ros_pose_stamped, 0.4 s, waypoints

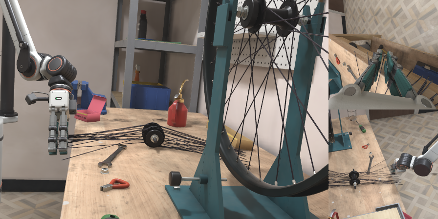R 565 -25 -3, 45 -39 -80, -52 62 -59, 14. Camera 1303 -672 275, -52 84 -15, 84 54 10
pose: {position: {x: 0.5646, y: -0.0248, z: -0.0030}, orientation: {x: -0.340, y: 0.887, z: -0.276, w: 0.148}}
gripper: {position: 0.0140}

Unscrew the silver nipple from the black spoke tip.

pose: {position: {x: 0.5653, y: -0.0260, z: -0.0045}, orientation: {x: -0.379, y: 0.908, z: -0.153, w: 0.088}}
gripper: {position: 0.0130}
